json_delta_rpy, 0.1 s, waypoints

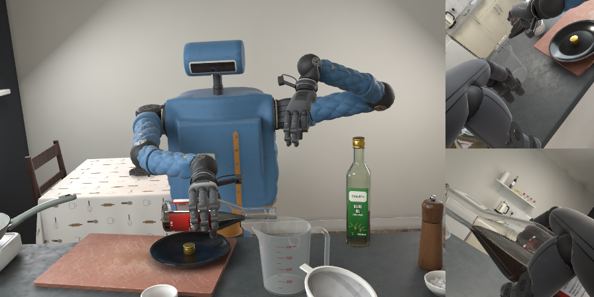R 809 20 1056, 64 7 -76, 76 -1 64, 42, tips 17 11 122, 26 73 124, 6 64 124, -14 68 120. L 440 241 1169, 0 0 -100, -94 34 0, 62, tips 16 -7 124, 27 -86 125, 6 -86 125, -13 -40 67. Camera 1842 123 1484, -97 -6 -23, -5 100 -6

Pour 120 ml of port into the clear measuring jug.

{"right": {"position": {"x": -0.2, "y": 0.2, "z": 8.2}, "rotation": {"roll": -3.5, "pitch": 0.4, "yaw": 0.0}, "grip": 0.28, "thumb": {"thumb_x": 1.5, "thumb_y": 25.5, "thumb_z": -2.5}, "index": {"index_x": 1.1, "index_y": -13.4, "index_z": -1.7}, "middle": {"middle_x": 0.0, "middle_y": -2.9, "middle_z": -1.1}, "ring": {"ring_x": -1.0, "ring_y": -4.1, "ring_z": -1.0}}, "left": {"position": {"x": -0.7, "y": 0.8, "z": 0.6}, "rotation": {"roll": 0.1, "pitch": -0.1, "yaw": 0.5}, "thumb": {"thumb_x": 0.1, "thumb_y": -0.1, "thumb_z": 0.0}, "index": {"index_x": 0.2, "index_y": 0.1, "index_z": 0.0}, "middle": {"middle_x": 0.0, "middle_y": -0.1, "middle_z": 0.0}, "ring": {"ring_x": -0.2, "ring_y": -0.2, "ring_z": -0.9}}}
